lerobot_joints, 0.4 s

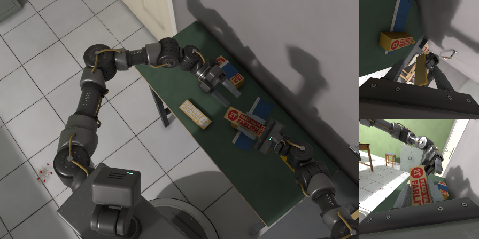R joints 86 35 -114 95 15 31 -126, 550 -11 164, -3 99 -11, 90 8 44, 44. L joints 79 40 -88 86 -26 40 -8, 593 82 153, -3 -95 -31, 31 -30 90, 72. Torso joints 614. Base. Camera 123 -219 1400, 22 29 -93, 65 -76 -9
{"right_j1.pos": 86.4, "right_j2.pos": 34.9, "right_j3.pos": -113.9, "right_j4.pos": 95.1, "right_j5.pos": 14.8, "right_j6.pos": 31.2, "right_j7.pos": -126.1, "right_grip.pos": 40, "left_j1.pos": 79.5, "left_j2.pos": 39.6, "left_j3.pos": -88.0, "left_j4.pos": 85.9, "left_j5.pos": -25.8, "left_j6.pos": 39.7, "left_j7.pos": -8.5, "left_grip.pos": 66, "t1.pos": 613.5, "forward.pos": 0.0, "left.pos": 0.0, "turn_left.pos": 0.0}

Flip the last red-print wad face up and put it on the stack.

{"right_j1.pos": 92.8, "right_j2.pos": 31.3, "right_j3.pos": -117.2, "right_j4.pos": 91.7, "right_j5.pos": 2.8, "right_j6.pos": 31.0, "right_j7.pos": -117.3, "right_grip.pos": 35, "left_j1.pos": 84.5, "left_j2.pos": 39.8, "left_j3.pos": -94.5, "left_j4.pos": 81.9, "left_j5.pos": -25.7, "left_j6.pos": 44.0, "left_j7.pos": -26.7, "left_grip.pos": 66, "t1.pos": 613.5, "forward.pos": 0.1, "left.pos": 0.0, "turn_left.pos": 0.0}
